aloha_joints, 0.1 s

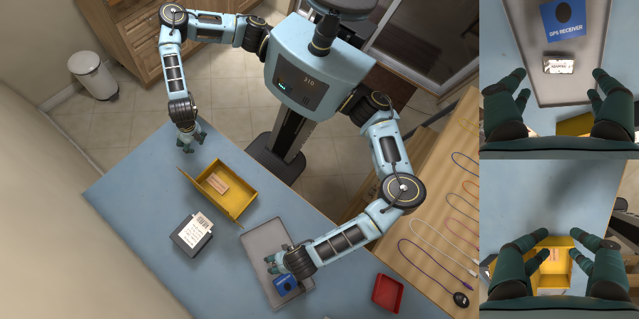R joints 109 46 -112 105 -80 79 55, 470 -187 174, 0 0 -100, -100 0 0, 30, tips 19 -23 131, 19 23 131, -19 24 131, -19 -23 131. L joints 102 46 -124 72 -73 70 -9, 559 341 103, 0 0 -100, 87 -50 0, 96, tips 19 56 131, 19 -56 131, -19 -56 131, -19 56 131. Torso joints 725. Base. Camera 658 185 963, -30 -23 -93, -66 75 3
[1.786, 0.800, -2.156, 1.255, -1.281, 1.217, -0.160, 0.86, 0.019, 0.056, 0.131, 0.019, -0.056, 0.131, -0.019, -0.056, 0.131, -0.019, 0.056, 0.131, 1.896, 0.809, -1.955, 1.830, -1.395, 1.373, 0.958, 0.27, 0.019, -0.023, 0.131, 0.019, 0.023, 0.131, -0.019, 0.024, 0.131, -0.019, -0.023, 0.131, 0.725, 0.000, 0.000, 0.000]

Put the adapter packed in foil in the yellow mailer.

[1.776, 0.796, -2.157, 1.250, -1.281, 1.209, -0.165, 0.86, 0.019, 0.057, 0.131, 0.019, -0.056, 0.131, -0.019, -0.056, 0.131, -0.019, 0.056, 0.131, 1.896, 0.809, -1.955, 1.830, -1.395, 1.373, 0.958, 0.27, 0.019, -0.024, 0.131, 0.019, 0.023, 0.131, -0.019, 0.024, 0.131, -0.019, -0.024, 0.131, 0.725, 0.000, 0.000, 0.000]
